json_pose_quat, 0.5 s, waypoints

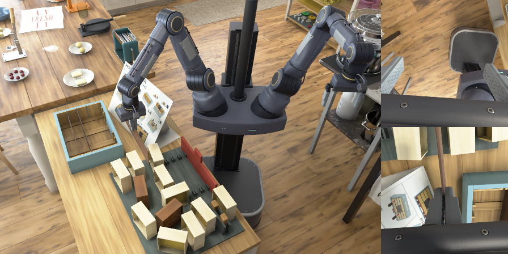R 299 -490 224, 0 0 -100, 48 -88 0, 2. L 363 329 455, 0 0 -100, 0 -100 0, 110. Base. Camera 1408 -217 1314, -72 -1 -70, -4 100 2
{"right": {"position": [0.299, -0.490, 0.224], "rotation": [0.001, 0.968, 0.250, -0.003], "gripper": 0.002}, "left": {"position": [0.363, 0.329, 0.455], "rotation": [0.001, 1.000, 0.000, -0.001], "gripper": 0.110}, "base": [0.000, 0.000, 0.000]}

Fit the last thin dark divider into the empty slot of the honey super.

{"right": {"position": [0.200, -0.661, 0.200], "rotation": [0.004, 0.971, 0.238, -0.005], "gripper": 0.000}, "left": {"rotation": [0.000, 1.000, 0.000, -0.001]}}
